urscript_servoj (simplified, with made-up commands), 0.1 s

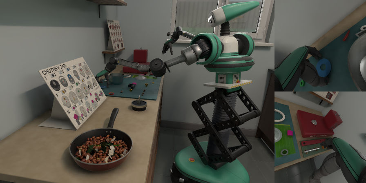R joints 96 19 -70 87 -128 92 -119, 591 3 1036, 0 0 -100, 100 0 0, 96, tips 15 -12 123, 21 106 124, 4 106 125, -13 107 122, -28 104 102. L joints 52 48 -9 48 26 -62 24, 582 659 824, -1 0 -100, -69 -72 0, 69, tips 15 -5 124, 24 -89 125, 6 -89 125, -9 -40 66, -21 -39 60. Torso joints 217. Base. Camera -697 1223 1244, 78 -54 -32, -56 -83 3
right: servoj([1.6738, 0.3267, -1.2208, 1.5269, -2.2311, 1.6120, -2.0752])
right: rq_move(0)
right: set_thumb([0.015, -0.012, 0.123])
right: set_index([0.021, 0.106, 0.124])
right: set_middle([0.004, 0.106, 0.125])
right: set_ring([-0.013, 0.107, 0.122])
right: set_little([-0.028, 0.104, 0.102])
left: servoj([0.9062, 0.8446, -0.1641, 0.8360, 0.4604, -1.0806, 0.4173])
left: rq_move(73)
left: set_thumb([0.015, -0.005, 0.124])
left: set_index([0.024, -0.089, 0.125])
left: set_middle([0.006, -0.089, 0.125])
left: set_ring([-0.009, -0.040, 0.066])
left: set_little([-0.021, -0.039, 0.060])
set_torso([0.217])
set_base([0.000, 0.000, 0.0000])

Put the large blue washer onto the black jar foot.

left: servoj([0.9077, 0.8418, -0.1652, 0.8287, 0.4591, -1.0745, 0.4158])
left: rq_move(72)
left: set_index([0.024, -0.088, 0.125])
set_base([0.000, 0.000, 0.0001])
